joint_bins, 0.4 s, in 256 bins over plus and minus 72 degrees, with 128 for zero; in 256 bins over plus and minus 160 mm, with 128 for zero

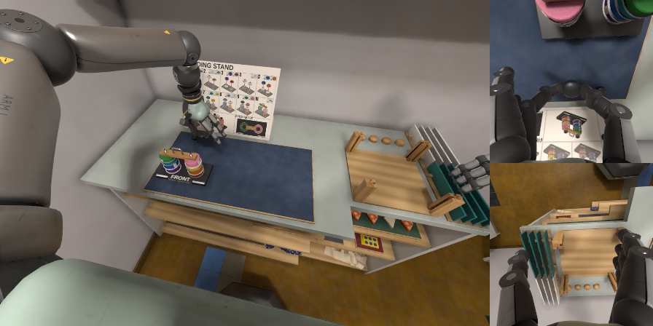R joints -20 129 12 96 -73 35 23, 472 -504 240, 0 0 -100, 0 100 0, 126, tips 0 -75 145, 23 74 147, 0 74 147, -23 74 147. L joints 112 31 -126 74 -72 24 34, 634 290 117, 0 0 -100, 13 99 0, 22, tips 0 21 145, 23 -86 142, 0 -19 147, -23 -86 142. Torso joints 674. Base. Head 12 50. Camera 130 15 596, 63 13 -77, 20 -98 0

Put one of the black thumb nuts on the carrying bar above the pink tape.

128 128 128 128 128 128 128 255 128 128 128 128 128 128 128 128 128 128 128 128 146 142 125 165 128 125 113 14 128 128 128 128 131 130 128 128 128 128 130 129 127 128 128 128 128 128
